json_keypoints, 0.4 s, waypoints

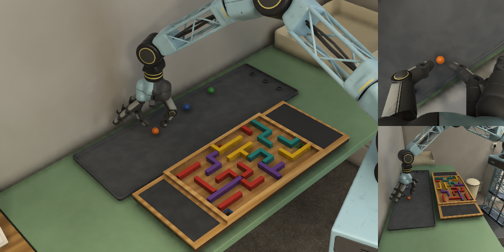R 895 -183 59, 8 4 -100, 91 42 9, 32, tips 0 -29 176, 30 125 157, 0 26 178, -30 123 159. Base. Camera -21 1083 1231, 42 -67 -61, -88 -48 -7
{"arm": {"points": [885.7, -188.1, 178.1, 871.7, -194.1, 56.3, 918.4, -172.7, 60.8], "thumb": [0.0, -28.8, 175.9], "index": [30.3, 124.9, 156.8], "middle": [0.0, 26.0, 178.5], "ring": [-30.3, 122.9, 158.7]}, "base": [0.0, 0.0, 0.000]}

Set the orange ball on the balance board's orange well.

{"arm": {"points": [886.1, -188.6, 154.5, 877.0, -192.3, 33.2, 914.1, -175.3, 36.8], "thumb": [0.0, -23.8, 175.9], "index": [30.3, 124.2, 157.0], "middle": [0.0, 20.0, 178.5], "ring": [-30.3, 125.1, 156.8]}}
